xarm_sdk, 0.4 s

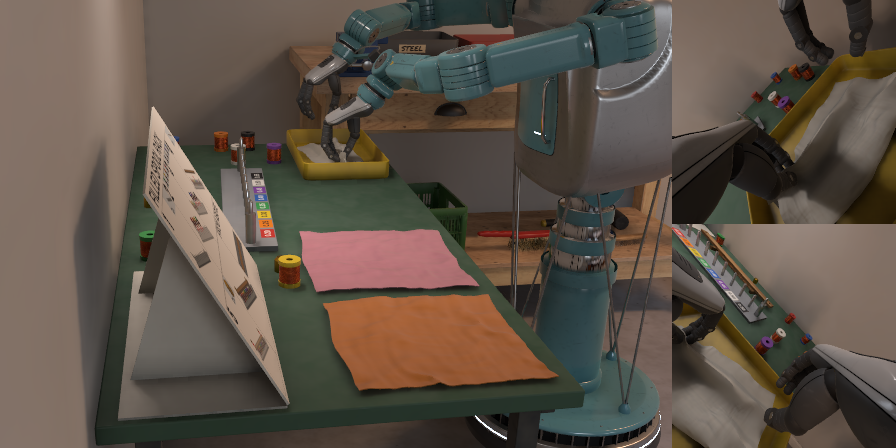R 571 -263 95, -1 0 -100, 99 14 -1, 31, tips 15 24 124, 21 69 125, 4 70 125. L 552 -97 36, 0 0 -100, -99 14 0, 0, tips 15 -41 123, 21 -55 125, 4 -55 125. Base. Camera 894 1704 535, -17 -92 -34, -98 17 3
right.set_servo_cartesian([571.3, -263.3, 95.1, -179.6, 0.2, 97.8])
right.set_gripper_position(275)
right.move_thumb(15.2, 23.7, 124.3)
right.move_index(20.8, 69.4, 125.0)
right.move_middle(4.1, 70.1, 125.2)
left.set_servo_cartesian([551.9, -96.8, 35.6, -179.9, 0.2, -98.1])
left.set_gripper_position(0)
left.move_thumb(15.2, -40.6, 122.9)
left.move_index(21.1, -54.9, 124.5)
left.move_middle(3.7, -55.0, 124.9)
base.move(0.0, 0.0, 0.0)

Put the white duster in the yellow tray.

right.set_servo_cartesian([571.4, -263.4, 94.5, -179.6, 0.2, 97.8])
right.set_gripper_position(276)
right.move_thumb(15.3, 24.0, 124.4)
right.move_index(20.8, 69.5, 125.0)
right.move_middle(4.0, 69.5, 125.1)
left.set_servo_cartesian([555.8, -96.7, 35.3, -180.0, 0.2, -98.1])
left.set_gripper_position(19)
left.move_thumb(15.2, -36.6, 122.9)
left.move_index(21.1, -58.9, 124.5)
left.move_middle(3.7, -61.0, 124.9)
